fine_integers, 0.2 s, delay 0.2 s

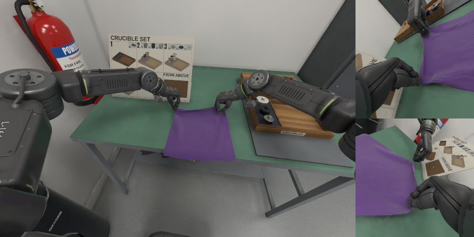R 623 -104 41, 1 5 -100, 32 95 5, 0, tips 14 33 105, 20 39 104, 6 42 107, -9 36 48, -19 34 44. L 620 105 41, 2 -4 -100, -63 77 -4, 0, tips 14 -37 105, 19 -44 105, 6 -46 107, -8 -36 48, -19 -35 44. Base. Camera 135 12 474, 69 11 -72, 15 -99 0
62308,-10402,4143,5093,30985,862,0,1350,3277,10543,2001,3905,10432,643,4232,10734,-875,3594,4780,-1861,3439,4363,62012,10479,4063,-10540,29486,-649,0,1356,-3736,10530,1941,-4382,10527,626,-4613,10677,-813,-3589,4780,-1860,-3507,4356,0,0,0

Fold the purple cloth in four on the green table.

67149,-10313,3101,5326,30787,1332,0,1309,4386,10120,1849,3598,10308,491,3467,10352,-882,3600,4770,-1778,3449,4338,66918,10475,3017,-10695,29198,-1233,0,1396,-4964,10120,1892,-4081,10369,516,-3794,10271,-828,-3530,4732,-1840,-3504,4367,10,-14,4
